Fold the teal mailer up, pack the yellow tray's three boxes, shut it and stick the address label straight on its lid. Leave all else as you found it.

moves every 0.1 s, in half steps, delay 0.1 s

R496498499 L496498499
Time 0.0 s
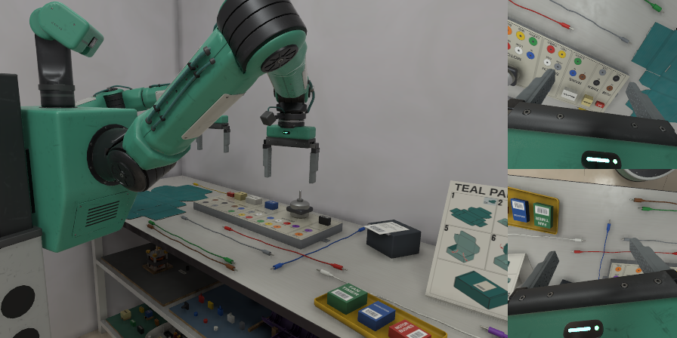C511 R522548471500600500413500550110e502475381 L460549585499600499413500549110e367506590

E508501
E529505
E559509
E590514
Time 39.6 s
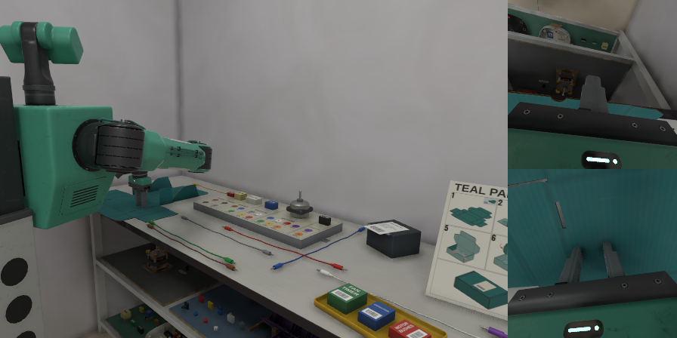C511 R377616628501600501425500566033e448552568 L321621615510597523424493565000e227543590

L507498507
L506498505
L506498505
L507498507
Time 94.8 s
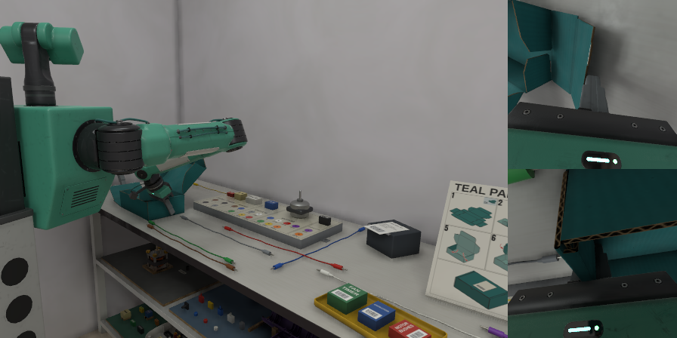C511 R416614603534588532431500572009e478530555 L347603664539583460442555559000e264548616

L534476463496500496520
L534470465
L534466465500500500540
L540476458498500500527
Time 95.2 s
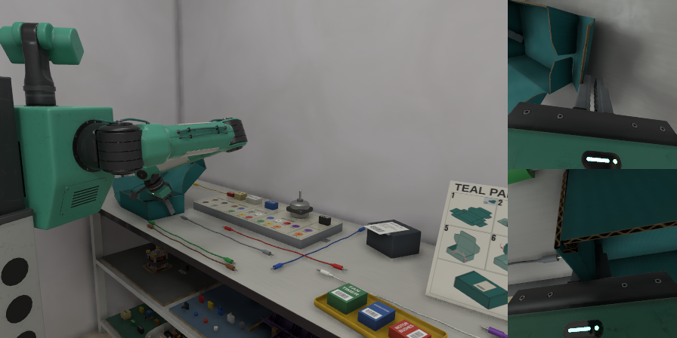C511 R416614603534588532431500572009e478530555 L352598658541581458443559558017e264547615

L540482460500500500531
L540494460502500500500
L540502462504500502510e514500505
L540510462504500504500e516500506
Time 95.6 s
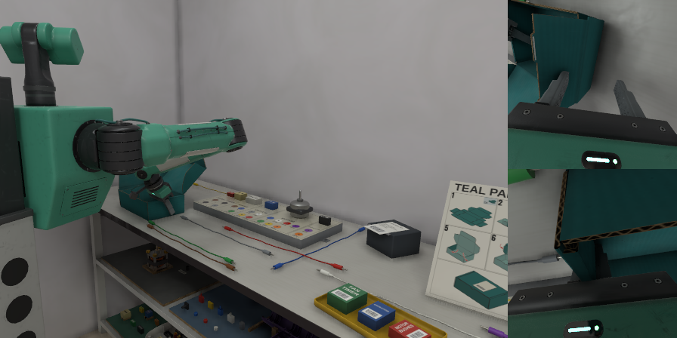C511 R416614603534588533431500572009e478530555 L361595649541581458443558558070e264547616

L538516459506500505487e519500508
L536518461506500505500
L531518467506500505494
L526518476516500506500
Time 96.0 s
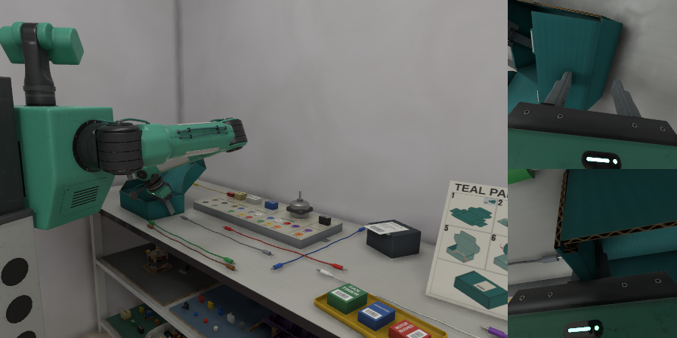C511 R416614603533588533431500572009e478530555 L370598640538584462441554560057e268546617

L521520486529500509497
L517518494535498509500
L510520501535496509494
L507522507535496507500
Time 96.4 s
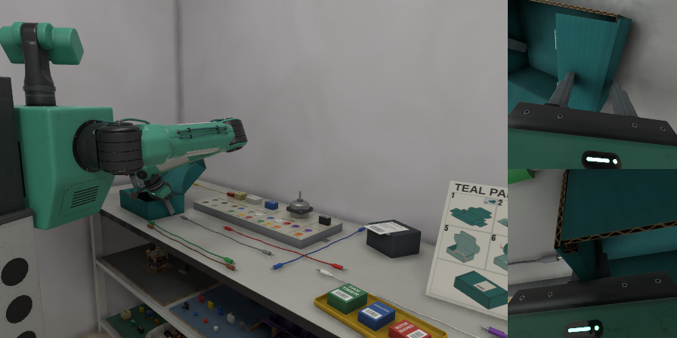C511 R416614603533588533431500572009e478530555 L374602638533592478438539568054e268545617

L507526509536494505493
L505530511536494503500e506494503
L507538511536494501494
L507540515536492499500
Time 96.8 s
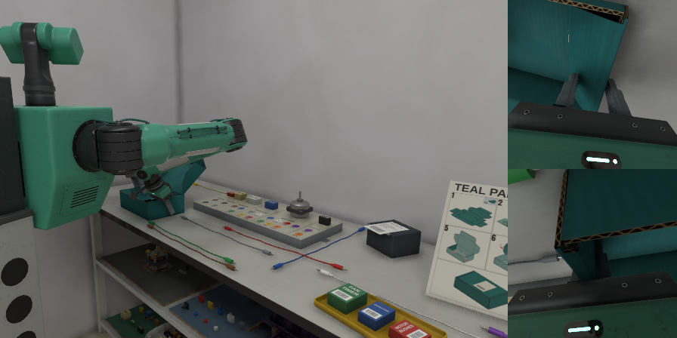C511 R416614603534588532431500572009e478530555 L375607640529595505434516573041e269543618

L507536513532492499495
L505522511520494498500
L503510510509498495497
L495500514505500494500
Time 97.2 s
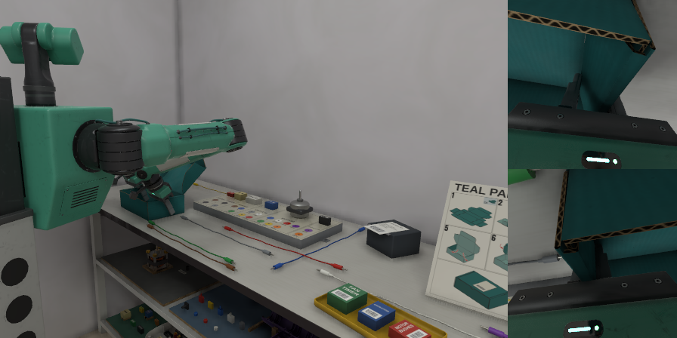C511 R416614603534588532431500572009e478530555 L377613643529591529430500571031e269546618

L488496519507500495490
L484492525510500497486
L479490528512498499500
hold
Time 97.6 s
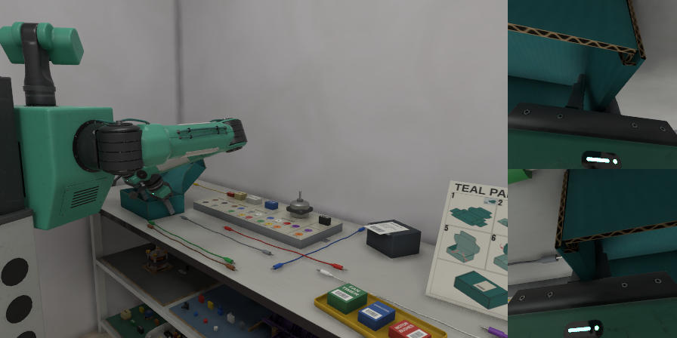C511 R415614603533588533431499572009e478530555 L375612646534589532431500572018e265546616

L489496515
hold
hold
L497496508504498498489
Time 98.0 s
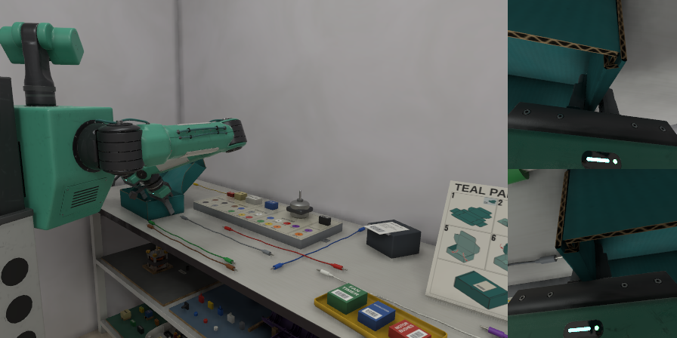C511 R415614603533588533431499573009e478530555 L374612647534588533431500572018e265546616

L499496506505498492500
L499496506
L502498502
L504504500
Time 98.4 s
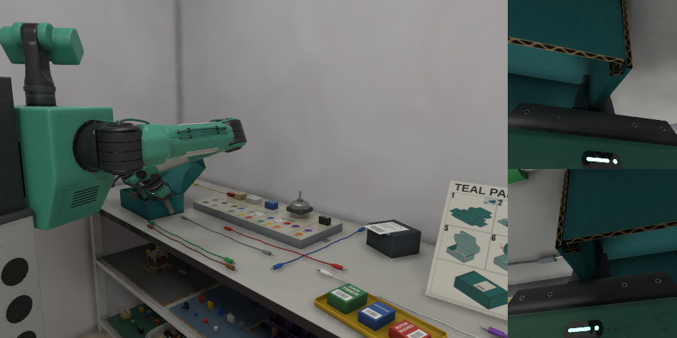C511 R415614604534588533431499573009e477530555 L375612647536586535431500572009e264547616

L502514500
L500522500
L500532502
L498538502e506512501
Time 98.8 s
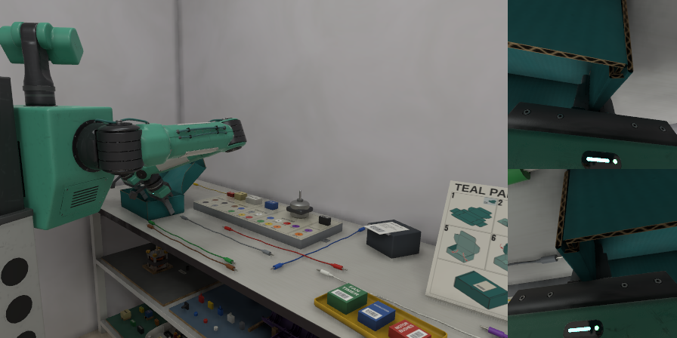C511 R415614603534588532432500573009e478530555 L375613646537586535431500572010e264548616

L498536502
L498536502
hold
L498534502
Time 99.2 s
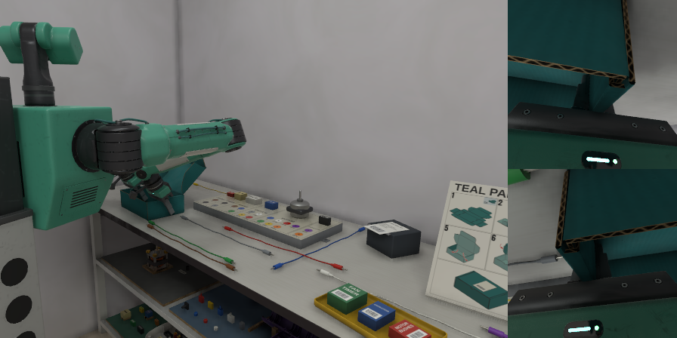C511 R416614603534588532432500573009e478530555 L375614647537586535431500572009e265547616

hold
hold
hold
R502500500500500500500
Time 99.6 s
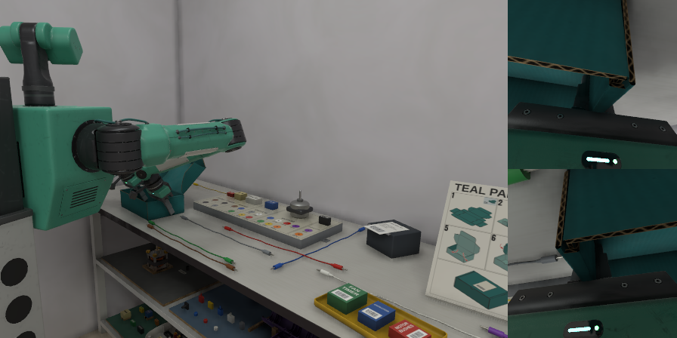C511 R416614603534588532432500573009e478530555 L375614646537586535431500572009e265547616

hold
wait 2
R500500500500500500500
hold
hold
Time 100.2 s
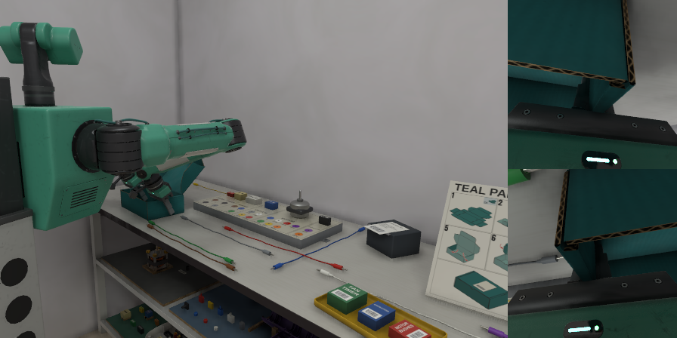C511 R415614603533589531432500573009e478531555 L375614646537586535431500572009e265547616

hold
R502500500500500500517 L500532502500496498517
L500522500
R500496498502498498500 L500506496502498498500
R493474489504496496500 L493480487
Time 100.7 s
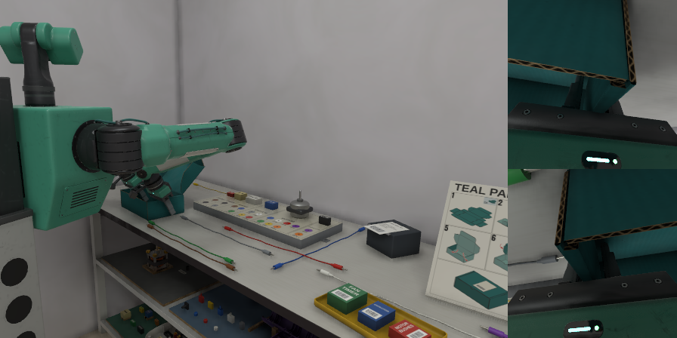C511 R415614603533589531432500573026e478531555 L375614646536587534430501572026e265547616

R482448474 L480450476
R480422460500500500500e505456494 L465420470504502498500
R486410454496500504510e514448483 L458410474502506502504e459452484
R515416451489500513500e547454454 L456420496501514510500
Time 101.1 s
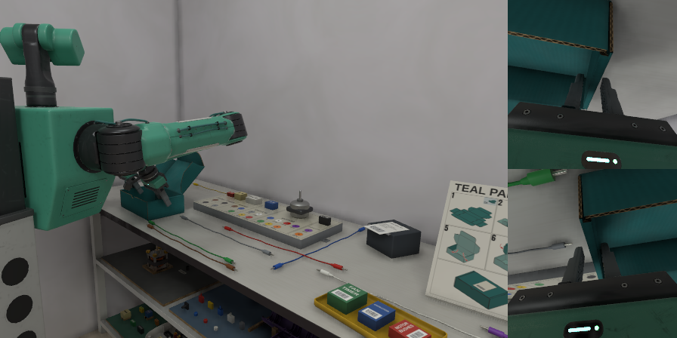C511 R412598596533589532430499572029e479522553 L368600641536586535432499573027e256540613

R545428448480500520516 L456432520500524516507
R565444446476498524500 L459448532500528520500
R576454445476498524507 L458454540502530520503
R582466444480500520500 L462458543502530518500
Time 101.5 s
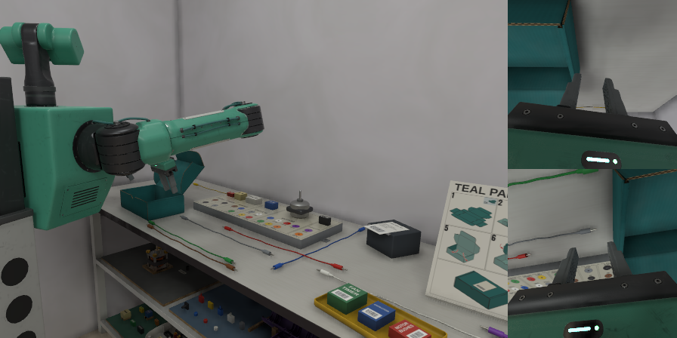C511 R422586586519596519430499571052e492517539 L360588647532590529446492584037e252533611

R584478440484500517504e569504384 L462458543502530518504
R584492438489500511500 L470462539500532518500
R586500438493502505504 L480464538500532518504
R588506438494502503500 L495466536503532514500
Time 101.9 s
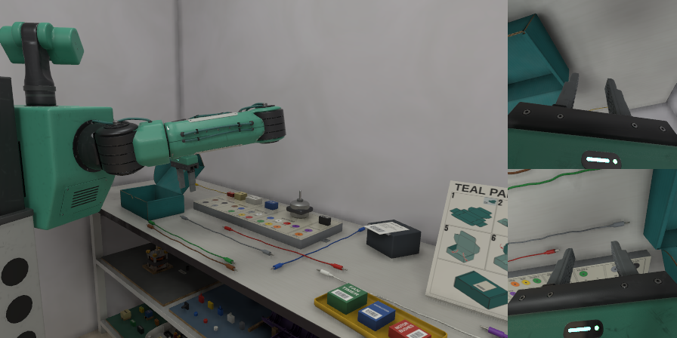C511 R443582571508599509430499571060e511519507 L352579657525594522473485595045e251527611

R588506438494502503503 L503468534503534512504
R586506438496502504500 L507470533501534512500
R586506438496502504504e513514383 L509470531501534512504
R586506438496502504500 L509472531501534512500e542482518
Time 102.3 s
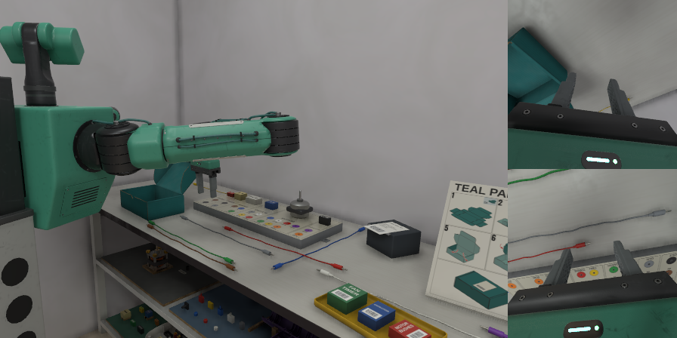C511 R463584557504600505431499572067e516523480 L353572665521596516500483599053e258524614

R586504438496502504503 L509472531501534510503e541480516
R583504436496502504500 L509470531501534510500
R581506431 L509472533501534512504
R575506427498500502500 L509470533501534510500
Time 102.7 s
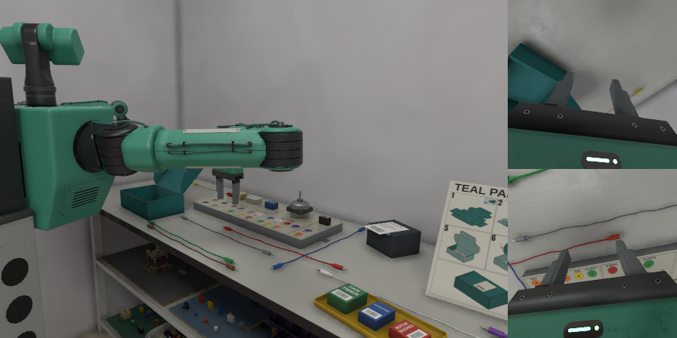C511 R482585543501600502432499573070e514529454 L356566673517598511528484595060e267520617

R570504422496502502500 L509470531501534510504
R564504418498502500500 L507470531501532510500
R563504414500502498503 L507472533501532510504
R561504411 L507472533501534512500
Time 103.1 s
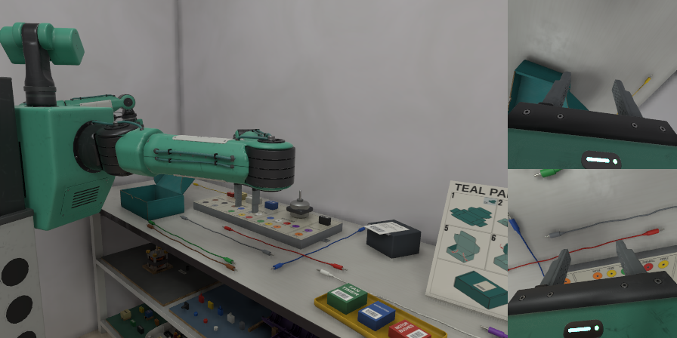C511 R498586525500600501432499574074e505534431 L358560680512599507552488584068e277517620

R559504413e451526421 L507472531501534512500
R559504413498502500500e451528427 L505476527501528508500
R559504413 L502482520501520506500
R559502413498502498500 L499490510502510504500
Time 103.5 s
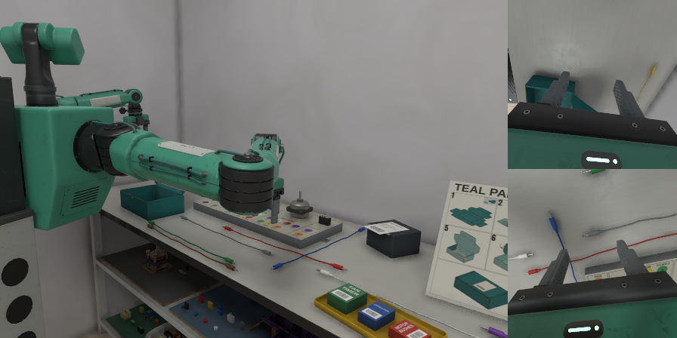C511 R511588505499600501433499574073e494540413 L360555686506600505570492571068e287514621

R559502413500502498500e453512449
R559504413500502498500e456516458
R559504413e461512466
R561504411498502500500e463506466
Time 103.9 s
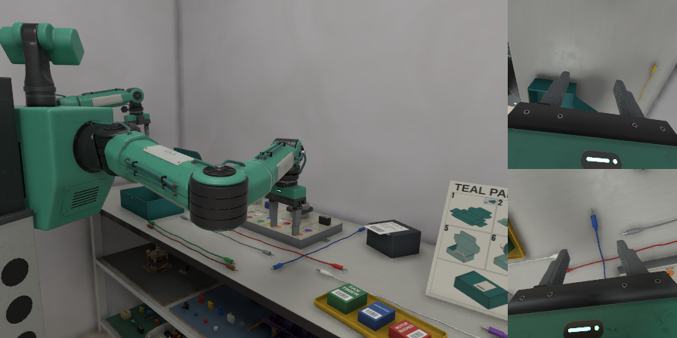C511 R523589488500600501434499575073e485542404 L360554687505600506571492570068e288514621

R561504411e468504473
R559502413500502498500e474502479
R559502413500502498500e479500484
R559504413498502498500e487502491
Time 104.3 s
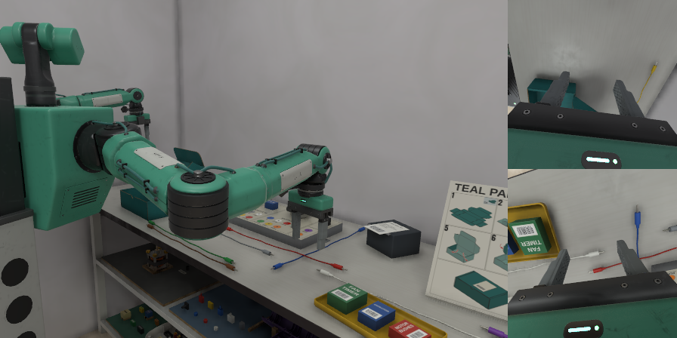C511 R537590468500600502435499576073e477543397 L360554687505600506571492570068e288514621

R559504413498502498500e491498493
R559506413e494496495
R554514419500502500500e500500500
R535530449e502504502
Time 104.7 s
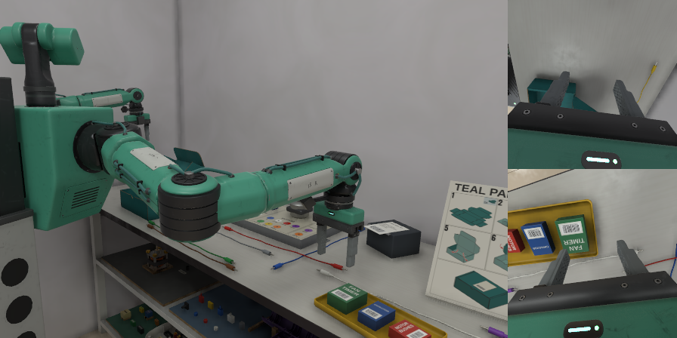C511 R552593447499600501436499577073e474544395 L360554687505600506571492570068e288514621

R512544481e502506502
R500530496e502506502
R498508500
hold
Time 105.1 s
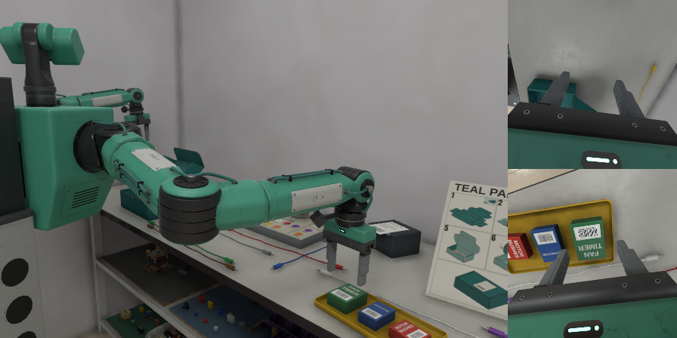C511 R554599444500600501436499577073e474545395 L360554687505600506571492570068e288514621

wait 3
R496496502 L496498498
R494494501 L494498497
hold
hold
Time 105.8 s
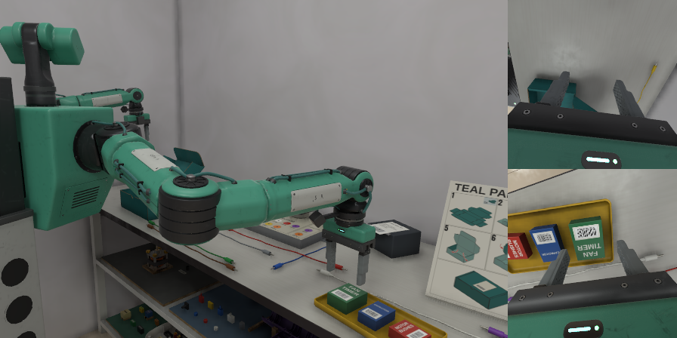C511 R553599445500600501436499577073e474545395 L360554686505600506571492570068e288514621

hold
R506526499500504498504
R514550499500508498500
R508554499
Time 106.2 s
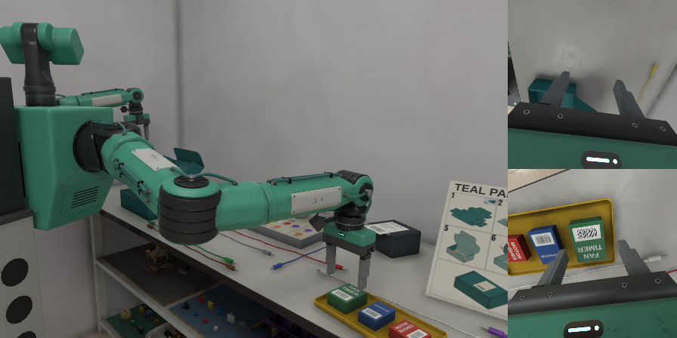C511 R554603445501600501438500578077e474545395 L359554686505600506571492570068e288514621

R500548498500502500497
R498528498e504510504
R498506498500500500497
R498500498
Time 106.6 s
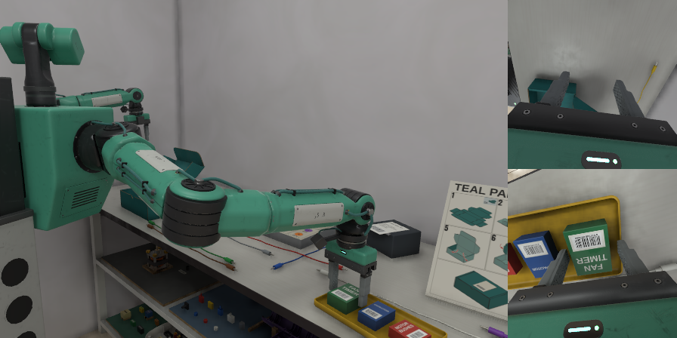C511 R556612445500600501439499579071e475547397 L359554686505600506571492570068e288514621

R498498500500500500497
R498498500
R498498500500500500497
hold
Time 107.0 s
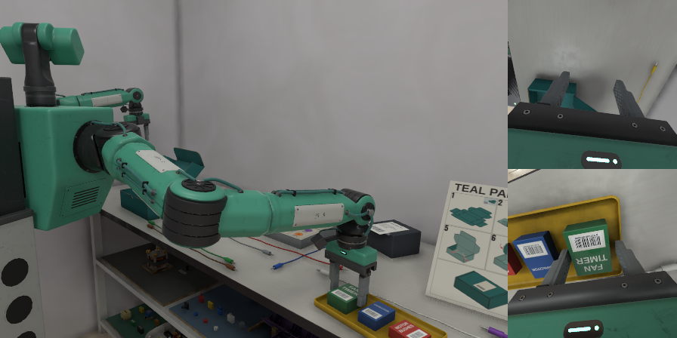C511 R556612445500600501439499579065e476547397 L359554686505600506571492570068e288514621

R496498498500500500497
hold
R498496500500500498497
hold
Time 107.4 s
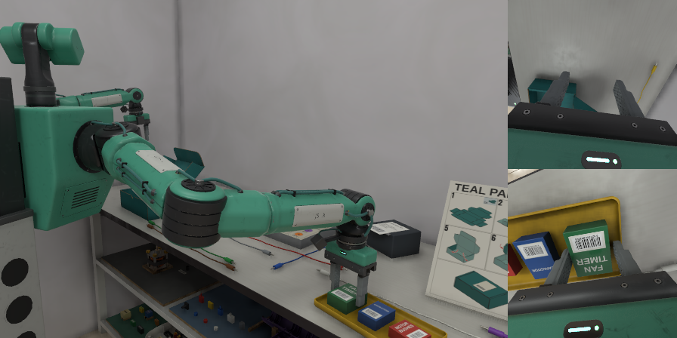C511 R555612445500600501439499579059e475547397 L359554686505600506571492570068e288514621

R498498498500500500497
R498498498
R498498500500500500497
hold
R498498500500500500497
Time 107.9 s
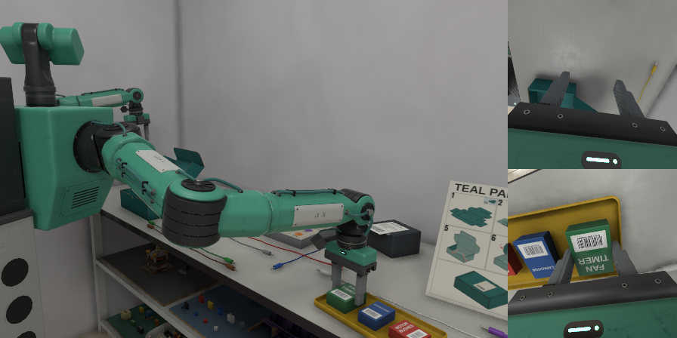C511 R556612445500600501439500579055e475547397 L359554686505600506571492570068e288514621

R498492500500500500497
R498464498500500500497
R496432500
R491412507500500500497e500486498
R484406519e502492500
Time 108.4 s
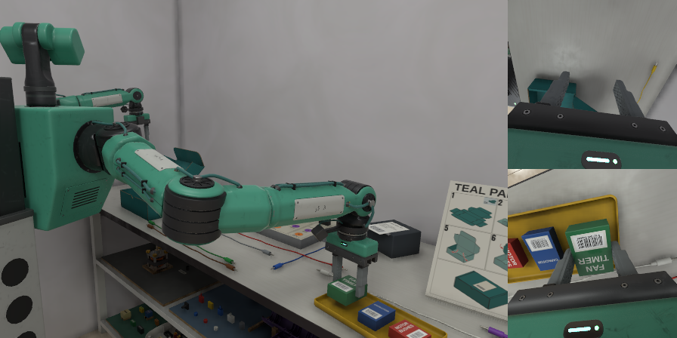C511 R555602445500600501439499580055e475544396 L360554686505600506571492570068e288514621

R466434543e504496502 L496500500
R447468569500498500500e504498502
R438486582e509498507
R436494584500498500500e513498509
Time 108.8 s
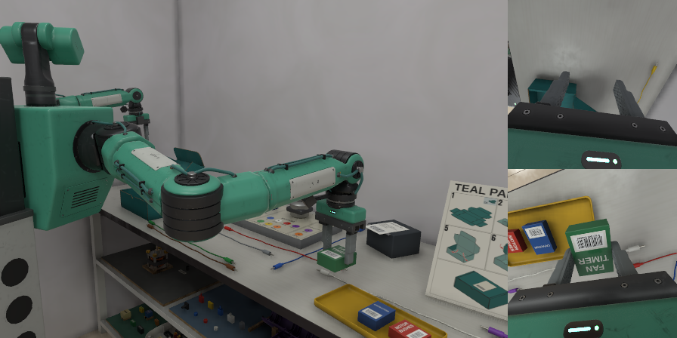C511 R547590456500600501439500579055e476544396 L359554687505600506571492570068e288514621

R435496586e519498514
R435496586e524498518
R433496586502498502500e528500523
R434496584e533498529
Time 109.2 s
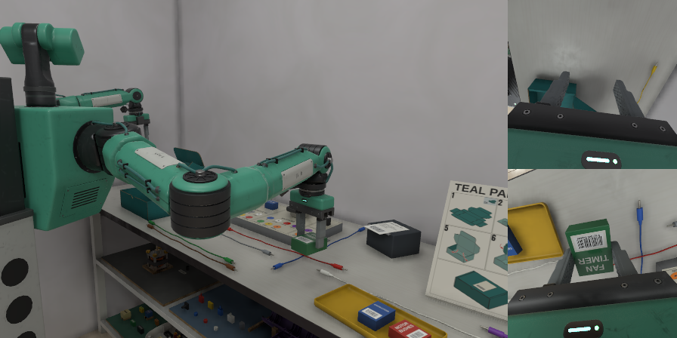C511 R535590473501600500438500579055e479543399 L359554687505600506571492570068e288514621

R436494584502498500500e537492532
R436496584e543486538
R436496584500498500500e548486545
R436494584e553488557
